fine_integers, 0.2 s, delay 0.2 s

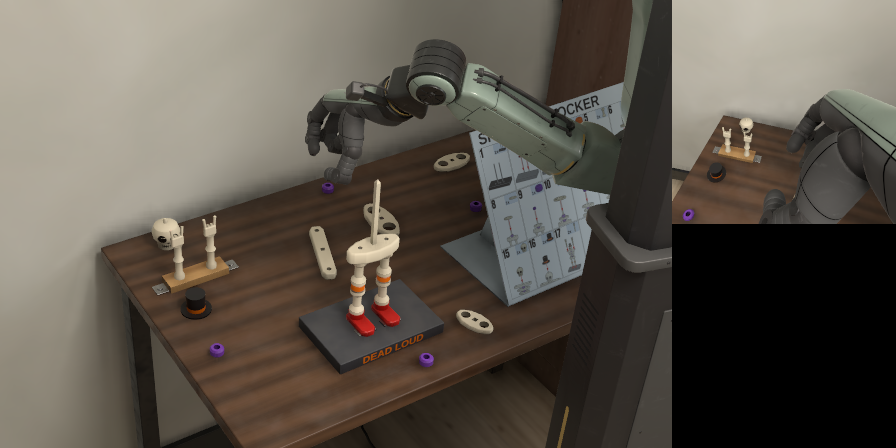R 261 380 308, -3 40 -92, 100 9 0, 31, tips 22 20 133, 22 89 132, 8 53 89, -13 48 79. Base. Camera -1049 776 1216, 76 -25 -60, -28 -96 3
26129,38008,30785,-18894,-20798,-4023,3131,2181,2038,13301,2192,8876,13159,781,5282,8933,-1338,4837,7930,0,0,0

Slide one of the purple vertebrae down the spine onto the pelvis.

24974,45170,25530,-18757,-20832,-4022,2364,2181,2638,12901,2220,8351,13052,780,5283,8944,-1340,4886,7905,8,-4,0
